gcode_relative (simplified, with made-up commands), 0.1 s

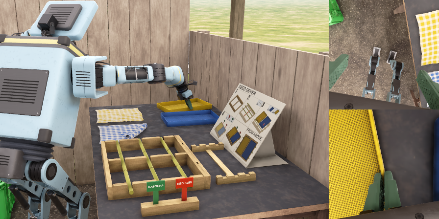R 671 -589 30, 26 -32 -91, -75 -66 1, 4. L 421 98 344, 0 0 -100, 0 -100 0, 110. Base. Camera -1335 -945 600, 93 24 -28, 25 -97 1

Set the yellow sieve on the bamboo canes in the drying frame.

T1 G91 G1 X0.2 Y0.0 Z3.0 A0.0 B0.0 C0.0 S0.2
